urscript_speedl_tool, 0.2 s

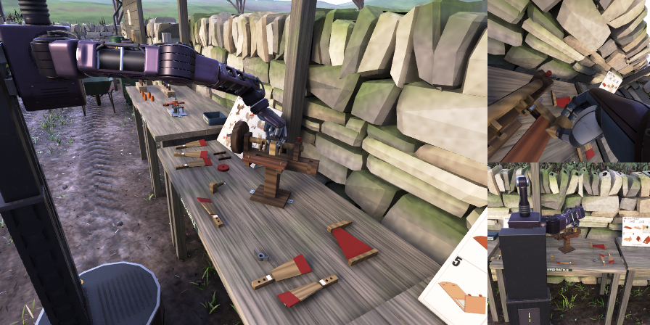R 112 340 846, 0 100 -6, 94 -2 -34, 17, tips 14 24 104, 21 53 105, 5 53 105, -8 36 47, -18 35 43. Base. Camera 617, 1 44 90, 100 -3 0

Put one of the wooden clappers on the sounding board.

speedl(in_tool([0.009, -0.002, 0.041, 0.03, -0.04, 0.04]), a=5)
rq_move(249)
set_thumb([0.000, 0.000, 0.000])
set_index([0.000, 0.000, 0.000])
set_middle([0.000, 0.000, 0.000])
set_ring([0.000, 0.000, 0.000])
set_little([0.000, 0.000, 0.000])
set_base([0.000, 0.000, 0.00])
